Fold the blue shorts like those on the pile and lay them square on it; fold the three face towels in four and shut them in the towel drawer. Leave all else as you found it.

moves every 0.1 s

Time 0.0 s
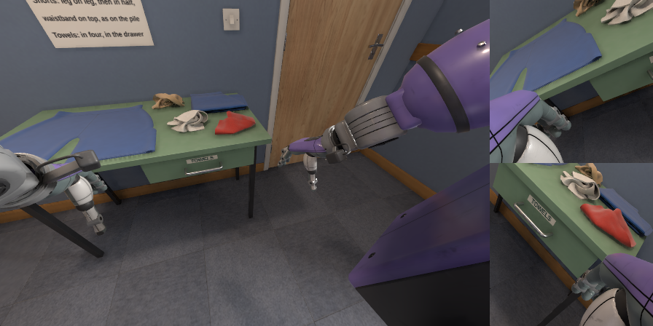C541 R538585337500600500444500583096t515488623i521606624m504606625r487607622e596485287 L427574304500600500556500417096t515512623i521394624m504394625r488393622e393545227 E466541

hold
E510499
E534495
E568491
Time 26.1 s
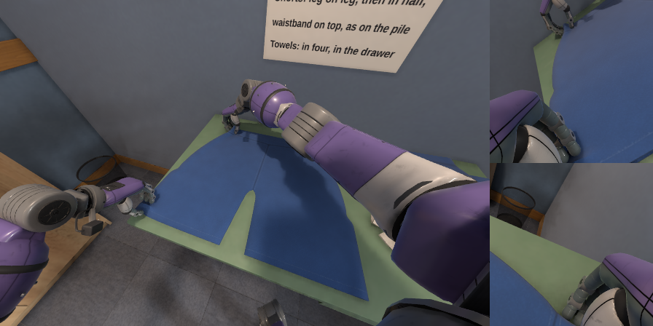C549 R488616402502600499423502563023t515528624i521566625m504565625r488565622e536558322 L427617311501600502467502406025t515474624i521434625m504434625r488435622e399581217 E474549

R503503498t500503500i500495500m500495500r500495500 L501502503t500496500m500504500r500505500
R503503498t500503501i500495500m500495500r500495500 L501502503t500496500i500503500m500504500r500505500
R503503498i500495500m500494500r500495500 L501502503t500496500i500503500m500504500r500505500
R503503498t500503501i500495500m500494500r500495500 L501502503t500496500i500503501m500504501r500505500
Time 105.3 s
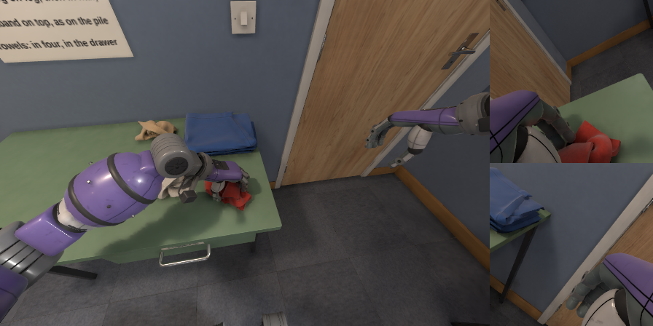C549 R583573322493600498476500597051t515514624i521580626m504580626r487580621e624511233 L490611318500600500410500456063t515492624i521414625m504414625r488414622e409577268 E491549

Lt500495500i500505500m500505500r500505500
Lt500495500i500505500m500505500r500505500
Lt500496500i500505500m500505500r500505500
Lt500496500i500505500m500505500r500505500
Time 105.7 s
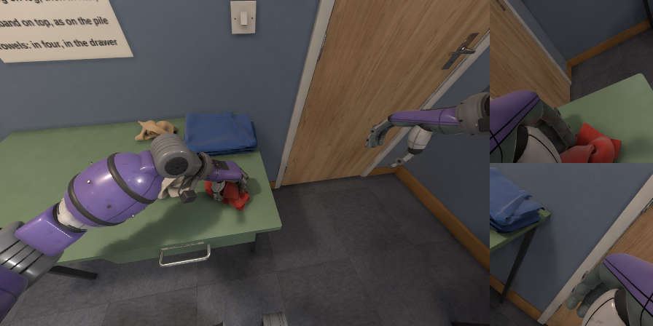C549 R583573322493600498476500597051t515514624i521580626m504580626r487580621e624511233 L490611318500600500410500456052t515487624i521420625m504420625r488419622e409577268 E491549

Lt500496500i500505500m500505500r500505500
Lt500496500i500505500m500505500r500505500
Lt500496500i500505500m500505500r500505500
Lt500496500i500505500m499505500r500505500
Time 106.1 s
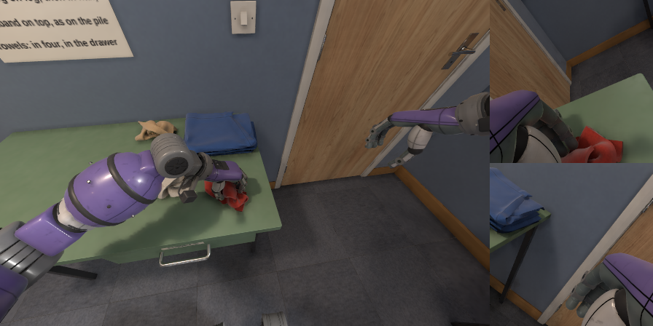C549 R583573322493600498476500597051t515514624i521580626m504580626r487580621e624511233 L490611318500600500410500456041t515482624i521426625m505426625r488425622e409577268 E491549

Li500505500m499505500r500505500
Lt499496500i500505500m500505500r500505500
Lt499496500i500505500m500505500r500505500
Lt500496500i500505500m500505500r500505500
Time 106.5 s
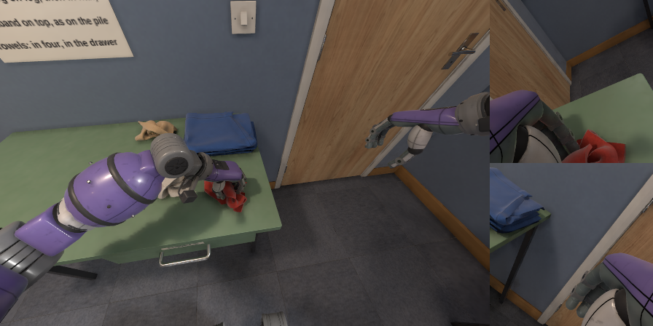C549 R583573322493600498476500597051t515514624i521580626m504580626r487580621e624511233 L490611318500600500410500456031t515478624i521432625m504431625r488431622e409577268 E491549

Lt500496500i500505500m500505500r500505500
Lt500496500i500505500m500505500r500505500
Lt500496500i500505500m500505500r500505500
Lt500495500i500505500m500505500r500506500
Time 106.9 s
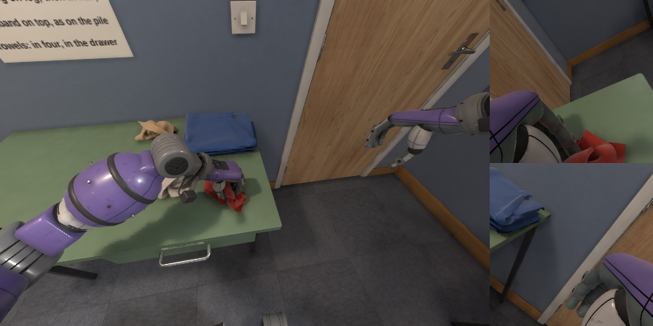C549 R583573322493600498476500597051t515514624i521580626m504580626r487580621e624511233 L490611318500600500410500456022t515474624i521438626m504437625r488437622e409577268 E491549

Lt500495500i500505500m500505500r500506500
Lt500495500i500506500m500505500r500506500
Lt500494500i500506500m500506500r500506500
Lt500494500i500506500m500506500r500506500
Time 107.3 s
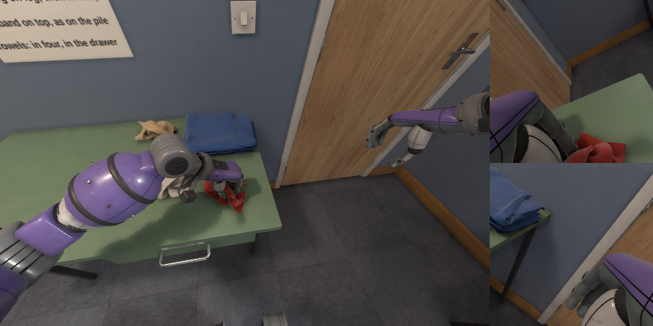C549 R583573322493600498476500597051t515514624i521580626m504580626r487580621e624511233 L490611318500600500410500456013t515471625i521443626m504442626r488444622e409577268 E491549

Lt500493499i500507499m500506499r500506499
Lt500492499i500508499m500507499r500506499
Lt500496499i500508498m500507499r500506499
Lm500507499r500505500
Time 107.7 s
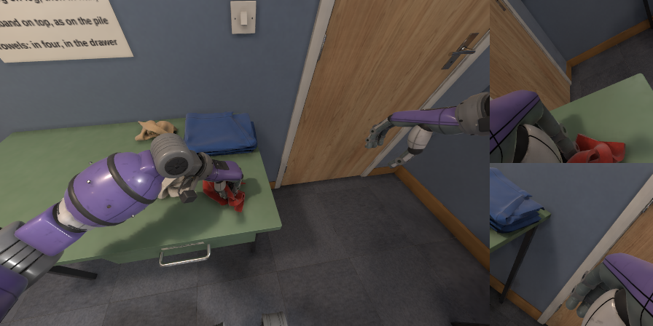C549 R583573322493600498476500597051t515514624i521580626m504580626r487580621e624511233 L490611318500600500410500456009t515472626i521448626m503447627r487450622e409577268 E491549

Lt500493499i500505499
L500501500t501486497i499506498m501503498
Lt501479494i499510496m501505496
Lt502473492i499512495m501507496
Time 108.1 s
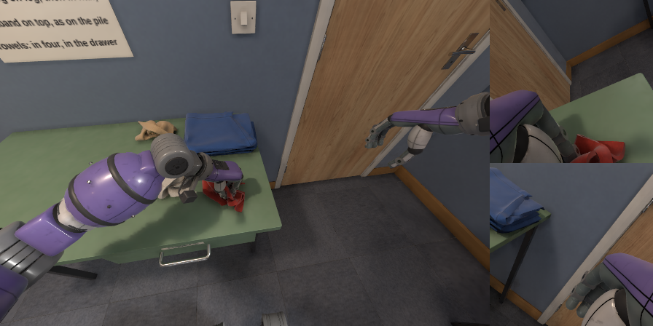C549 R583573322493600498476500597051t515514624i521580626m504580626r487580621e624511233 L490611318500600500410500456007t515471626i521451625m504448626r487452622e409577268 E491549

hold
hold
Li498511496m501507497
hold
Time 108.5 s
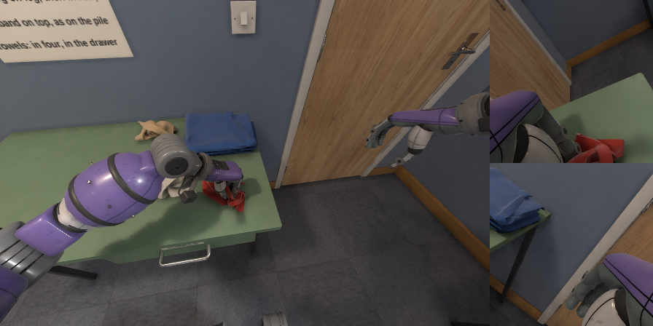C549 R583573322493600498476500597051t515514624i521580626m504580626r487580621e624511233 L490611318500600500410500456006t515470626i523450626m504448626r487452622e409577268 E491549

Lt501475492
Lm501508496
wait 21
L500501500
hold
hold
hold
L500496500500499500500
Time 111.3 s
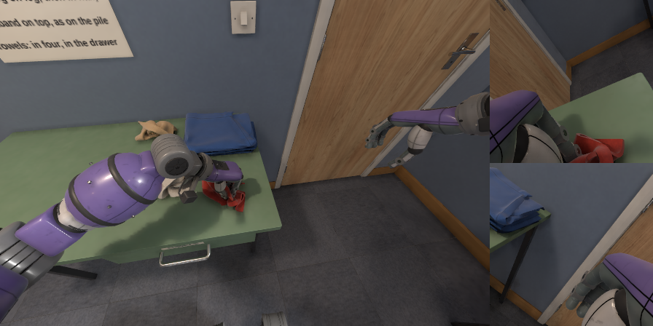C549 R583573322493600498476500597051t515514624i521580626m504580626r487580621e624511233 L490611318500600500410500456006t515470626i523451625m504448626r487452622e409577268 E491549

L499491501500497500500
L499486503500496500500
L499482504500495500500
L499481504500495500500
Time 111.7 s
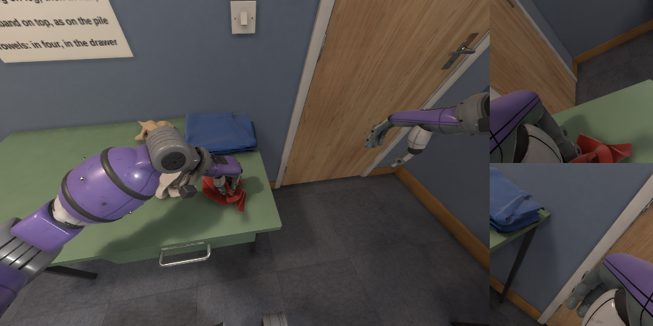C549 R583573322493600498476500597051t515514624i521580626m504580626r487580621e624511233 L490605319500600500413500450006t515470626i523451625m504448626r487452622e409575269 E491549

L499481504500495500500
L498480504500495500500
L498480503500494500500
L499480503500494500500
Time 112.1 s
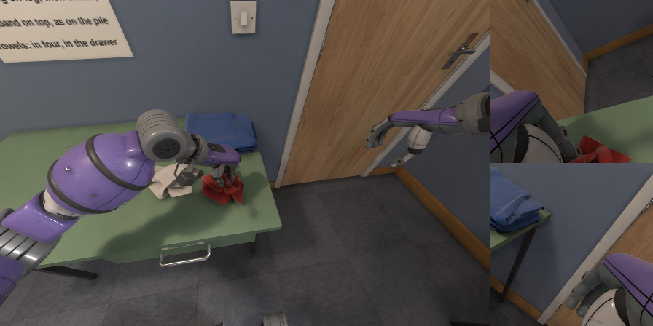C549 R583573322493600498476500597051t515514624i521580626m504580626r487580621e624511233 L489597321500600500418500443005t515470626i523451625m504448626r487452622e409572272 E491549

L499481504500495500500
L499485503500496500500
L499489502500497500500
L500494501
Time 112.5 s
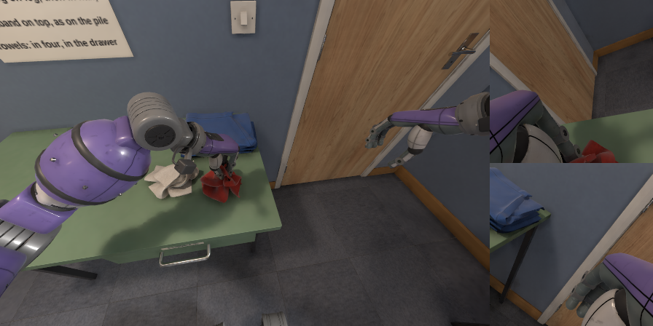C549 R583573322493600498476500597051t515514624i521580626m504580626r487580621e624511233 L489590322500600500421500438005t514470626i523451625m504448626r487452622e409569274 E491549

hold
hold
hold
hold
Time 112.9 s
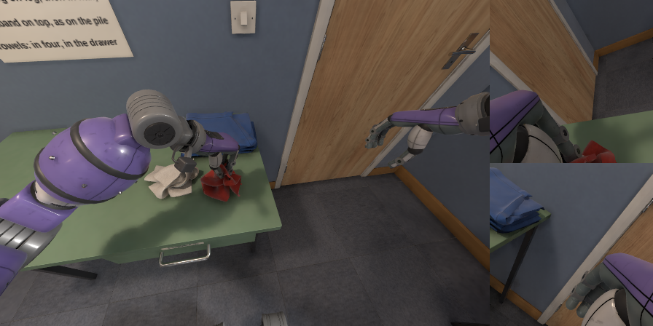C549 R583573322493600498476500597051t515514624i521580626m504580626r487580621e624511233 L489590322500600500422500438005t514470626i523451625m504448626r487452622e409569274 E491549

L499493501500498500500
L497485502501495499500
L496477503501492499500
L495471503501491499500e498485507
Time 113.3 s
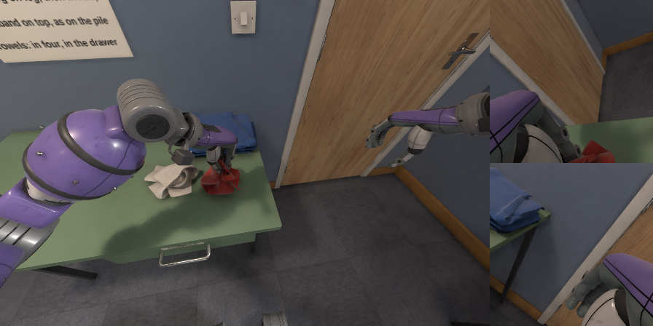C549 R583573322493600498476500597051t515514624i521580626m504580626r487580621e624511233 L488584323501600501426501433005t514470626i523451625m504448626r487452622e409567276 E491549

L495467504502490498500e498483508
L495467503502489498500
L495468503502489498500
L495468503503489498500
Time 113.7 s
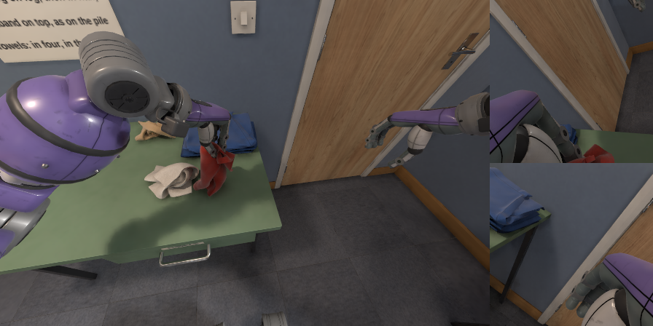C549 R583573322493600498476500597051t515514624i521580626m504580626r487580621e624511233 L486569325504600504438506422005t513470626i523451625m504448626r487452622e409560279 E491549

L494467502503489498500
L494466502504489498500
L494468502504489498500
L495467502504488498500
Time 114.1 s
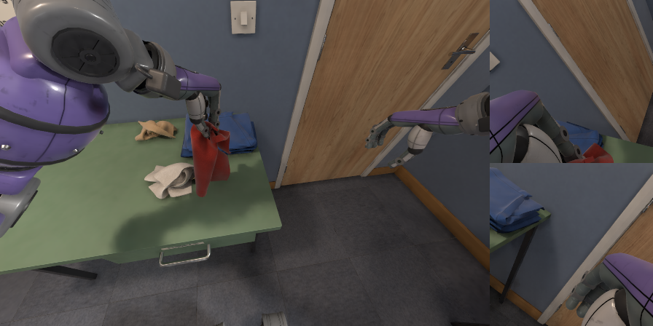C549 R583573322493600498476500597051t515514624i521580626m504580626r487580621e624511233 L483555326506599511452512413005t512470626i523452625m504448626r487452622e409553282 E491549

L495467501505488498500
L494467501505488498500e502477507
L494468501505488499500e497469504
L494469500506488499500e495463501
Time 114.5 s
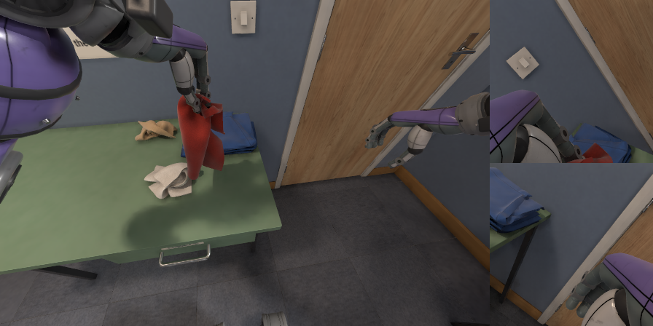C549 R583573322493600498476500597051t515514624i521580626m504580626r487580621e624511233 L481541327506598519469520407005t511469626i523452625m504448626r487452622e410542285 E491549

L495475500505490499500e493467498
L497482500503493499500e497478499
L498490500502496499500
hold
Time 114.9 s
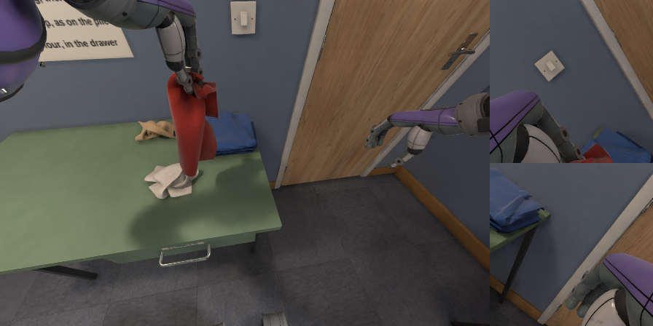C549 R583574322493600498476500597051t515514624i521580626m504580626r487580621e624511233 L479533327505597525480526405004t511469625i523452625m504448627r487452622e408533285 E491549

L500500500
hold
hold
hold
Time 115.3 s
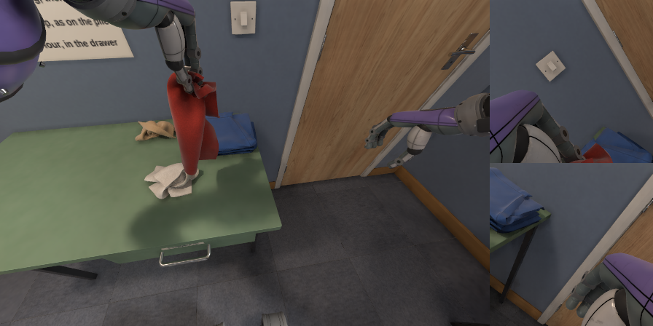C549 R583574322493600498476500597051t515514624i521580626m504580626r487580621e624511233 L479532327505597525481526405004t511469625i523452625m504448627r487452622e409533285 E491549

hold
Lm500509496
hold
hold
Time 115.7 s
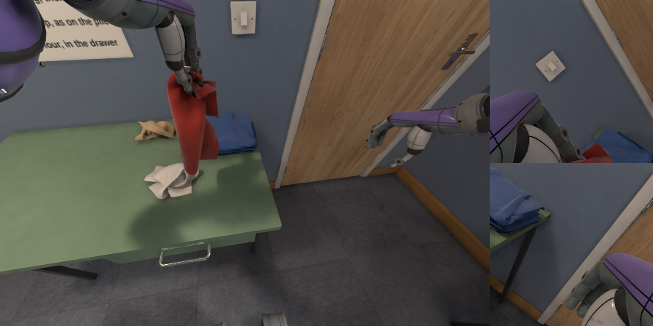C549 R583574322493600498476500597051t515514624i521580626m504580626r487580621e624511233 L479532327505597525480526405004t511469625i523452625m504448627r487452622e409533285 E491549

hold
hold
hold
hold
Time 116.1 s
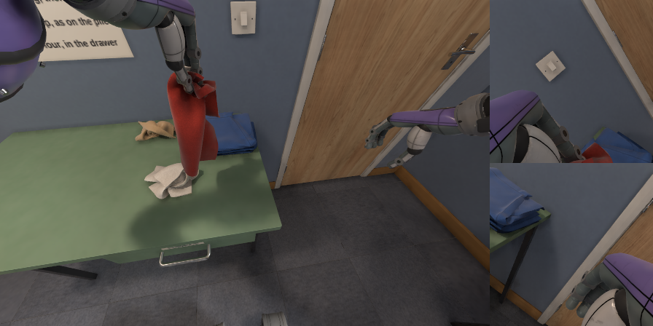C549 R583574322493600498476500597051t515514624i521580626m504580626r487580621e624511233 L479532327505597525480526405004t511469625i523452625m504448627r487452622e409533285 E491549

hold
hold
hold
hold
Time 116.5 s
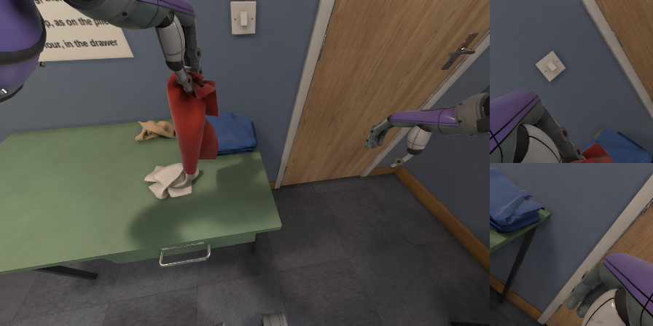C549 R583574322493600498476500597051t515514624i521580626m504580626r487580621e624511233 L479533327505597525480526405004t511469625i523452625m504448627r487452622e409533285 E491549

hold
hold
hold
hold
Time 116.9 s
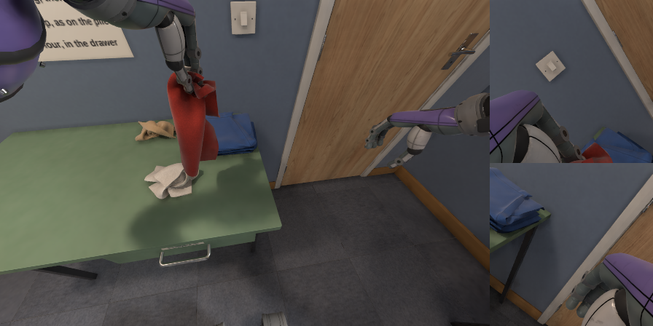C549 R583574322493600498476500597051t515514624i521580626m504580626r487580621e624511233 L479532327505597525480526405004t511469625i523452625m504448627r487452622e409533285 E491549

hold
hold
hold
hold
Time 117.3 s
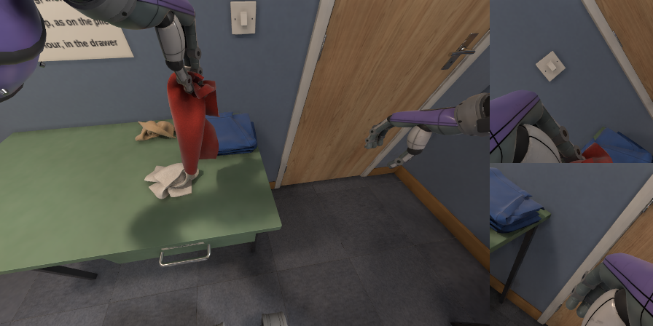C549 R583574322493600498476500597051t515514624i521580626m504580626r487580621e624511233 L479532327505597525480526405004t511469625i523452625m504448627r487452622e409533285 E491549

hold
hold
B500502500
B500505500
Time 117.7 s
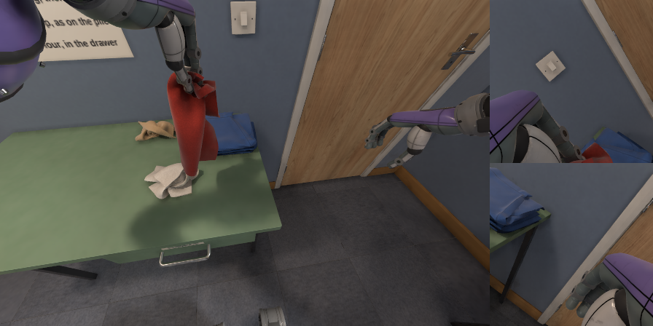C549 R583574322493600498476500597051t515514624i521580626m504580626r487580621e624511233 L479532327505597525480526405004t511469625i523452625m504448627r487452622e408533285 E491549

B500507500
B500509500
B500511500
B500513500
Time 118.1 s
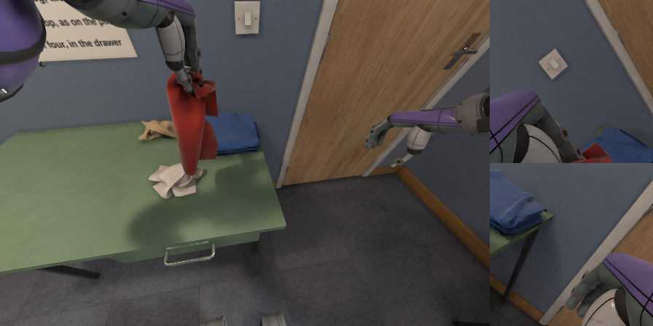C549 R583574322493600498476500597051t515514624i521580626m504580626r487580621e624511233 L479532327505597525480526405004t511469625i523452625m504448627r487452622e408533285 E491549

B500514500
B500516500
B500519500
B500521500
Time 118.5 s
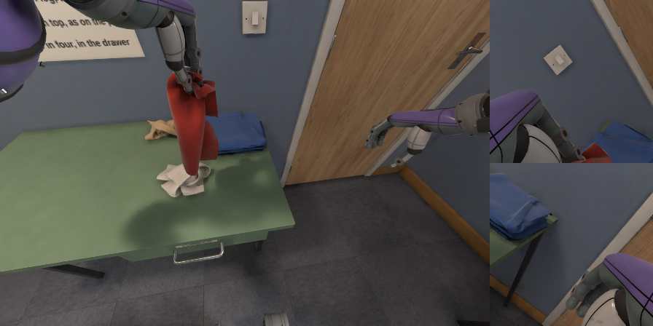C549 R583574322493600498476500597051t515514624i521580626m504580626r487580621e624511233 L479532327505597525480526405004t511469625i523452625m504448627r487452622e408533285 E491549

B500522500
B500524499
B501526499
B501527500
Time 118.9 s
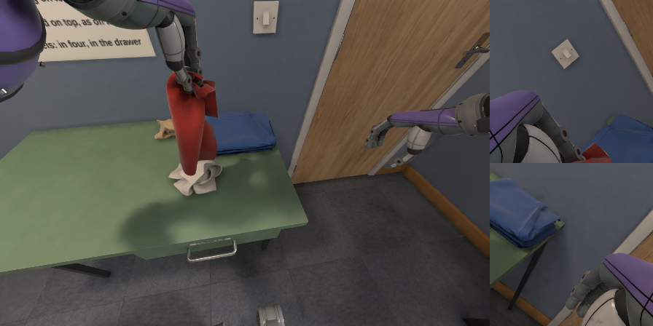C549 R583574322493600498476500597051t515514624i521580626m504580626r487580621e624511234 L479532327505597525480526405004t511469625i523452625m504448627r487452622e408533285 E491549

B500529500
B500530500
B500532500
B500533500
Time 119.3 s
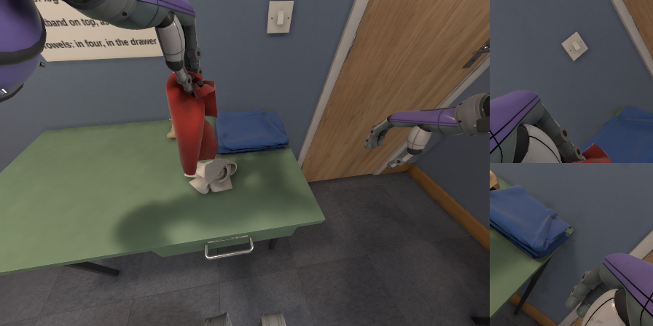C549 R583574322493600498476500597051t515514624i521580626m504580626r487580621e624511234 L479532327505597525480526405004t511469625i523452625m504448627r487452622e408533285 E491549

B500534500
B500536500
B500536500
B500538499
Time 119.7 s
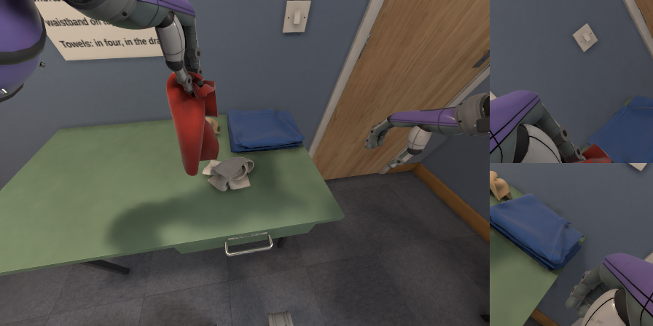C549 R583574322493600498476500597051t515514624i521580626m504580626r487580621e624511233 L479532327505597525480526405004t511469625i523452625m504448627r487452622e408533285 E491549

B500538499
B500538500
B500540500
B501540500
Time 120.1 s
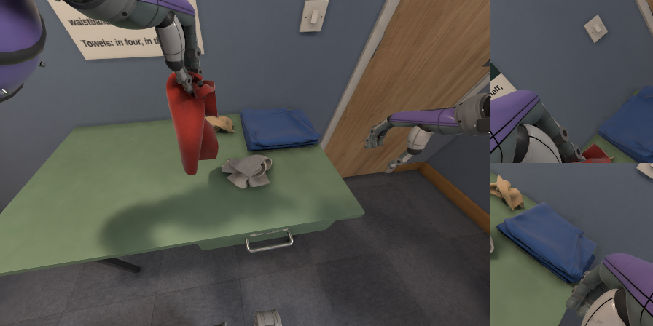C549 R583574322493600498476500597051t515514624i521580626m504580626r487580621e624511233 L479532327505597525480526405004t511469625i523452625m504448627r487452622e408533285 E491549

B501541500
B500540500
B500541499
B500540499
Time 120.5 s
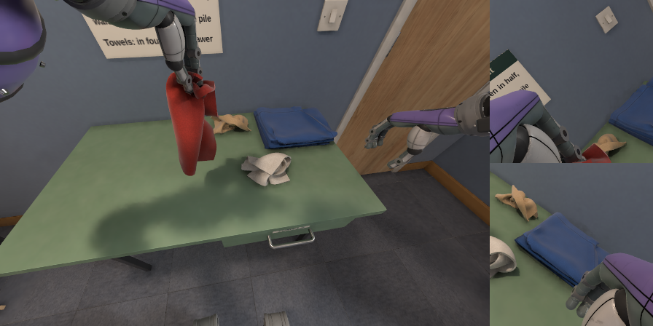C549 R583574322493600498476500597051t515514624i521580626m504580626r487580621e624511233 L479532327505597525480526405004t511469625i523452625m504448627r487452622e408533285 E491549

B500540500
B500540500
B500540500
B500539500
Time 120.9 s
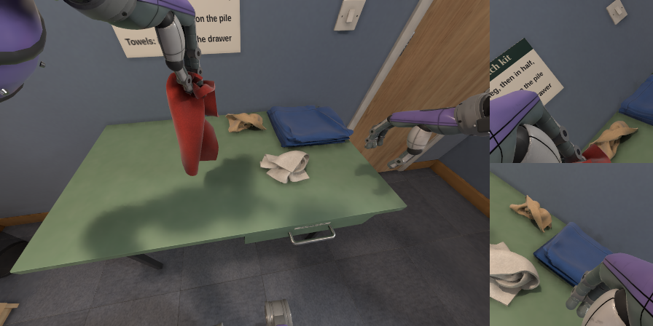C549 R583574322493600498476500597051t515514624i521580626m504580626r487580621e625511233 L479533327505597525480526405004t511469625i523452625m504448627r487452622e409533285 E491549

B500538500
B500538499
B501537499
B501536500
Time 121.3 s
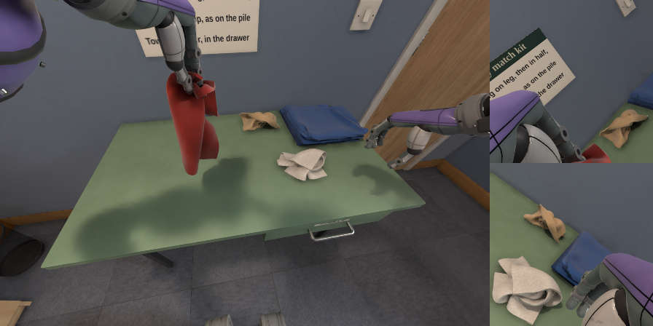C549 R583574322493600498476500597051t515514624i521580626m504580626r487580621e625511234 L479532327505597525480526405004t511469625i523452625m504448627r487452622e409533285 E491549

B500535500
B500535500
B500533500
B500532500
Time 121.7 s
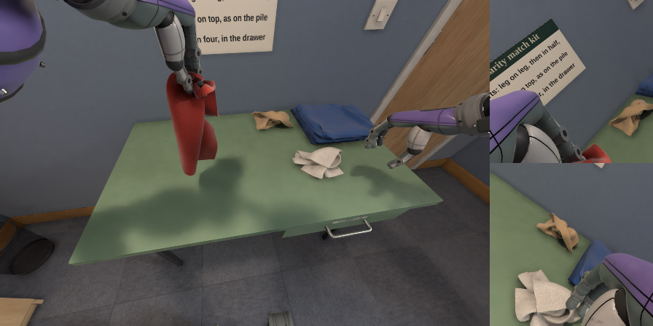C549 R583574322493600498476500597051t515514624i521580626m504580626r487580621e624511234 L479532327505597525480526405004t511469625i523452625m504448627r487452622e409533285 E491549

B500530500
B500528500
B500527500
B500526499
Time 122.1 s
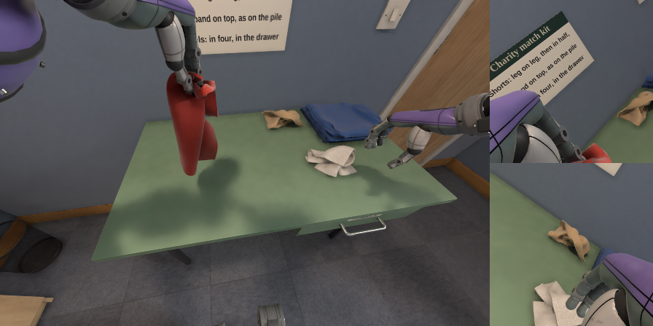C549 R583574322493600498476500597051t515514624i521580626m504580626r487580621e624511233 L479532327505597525480526405004t511469625i523452625m504448627r487452622e409533285 E491549

B500524499
B500522500
B500520500
B500519500
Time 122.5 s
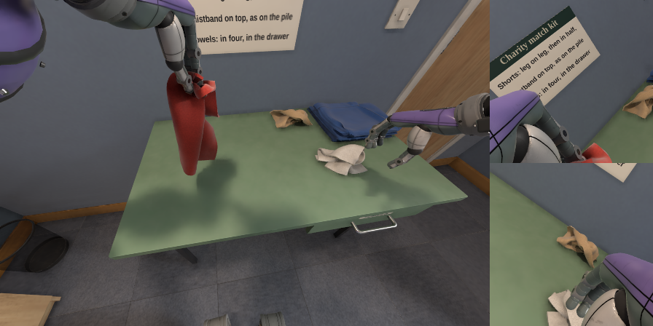C549 R583574322493600498476500597051t515514624i521580626m504580626r487580621e624511233 L479532327505597525480526405004t511469625i523452625m504448627r487452622e408533285 E491549

B500517500
B500515500
B500512500
B500510500
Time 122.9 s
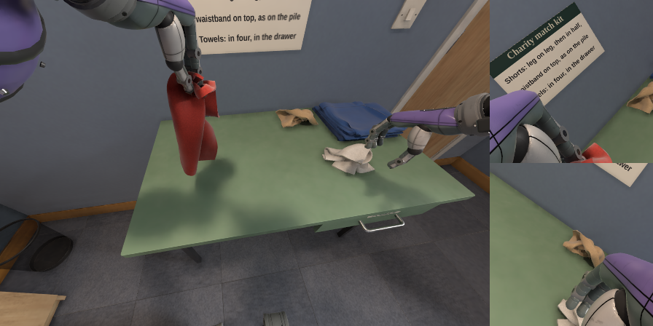C549 R583573322493600498476500597051t515514624i521580626m504580626r487580621e625511233 L479532327505597525480526405004t511469625i523452625m504448627r487452622e409533285 E491549

B500508500
B500506500
B500504500
hold
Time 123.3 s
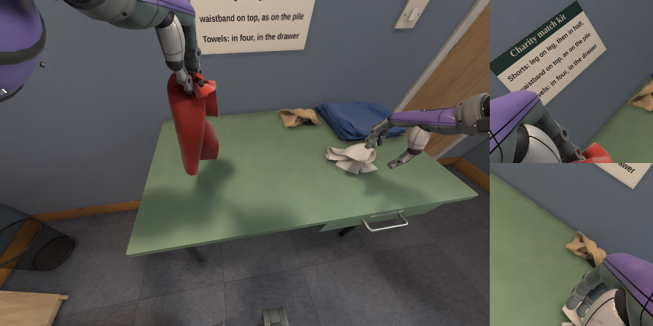C549 R583574322493600498476500597051t515514624i521580626m504580626r487580621e625511233 L479532327505597525480526405004t511469625i523452625m504448627r487452622e409533285 E491549

hold
hold
hold
hold
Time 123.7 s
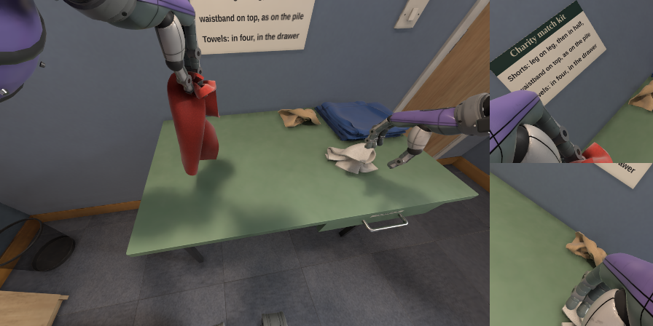C549 R583574322493600498476500597051t515514624i521580626m504580626r487580621e624511233 L479532327505597525480526405004t511469625i523452625m504448627r487452622e408533285 E491549

hold
R493499502499500504500t500501500i500499500m500498500r500499500
R486499504498501508500t500503500i500498500r500497500
R478499505497501512500t501511499i500494499m500497499
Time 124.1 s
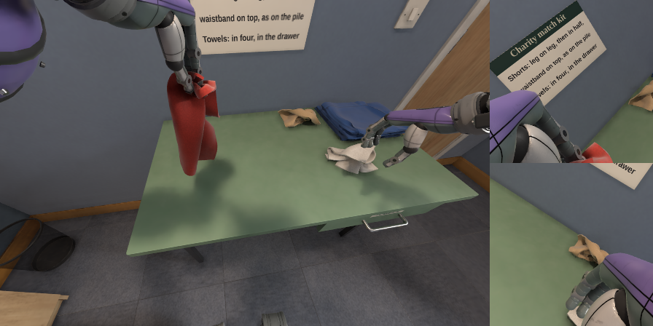C549 R580573323487599497476500597049t515515625i521579626m504578626r487579621e625513235 L479532327505597525480526405004t511469625i523452625m504448627r487452622e409533285 E491549

R471499506497501516500t500502500i500499500
R468498508497501518500i500499500m500499500
R469498508496501518500
R469499507496501518500
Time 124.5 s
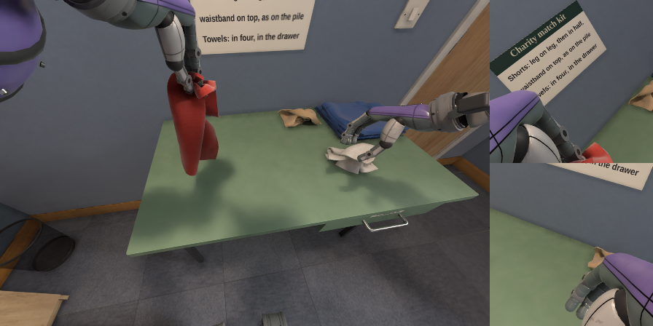C549 R566572326463593492478499598044t515518624i521577625m504577625r487577621e626520241 L479532327505597525480526405004t511469625i523452625m504448627r487452622e409533285 E491549

R468499507497501518500
R469499508497502517500
R468500508496502518500
R468500507496501518500
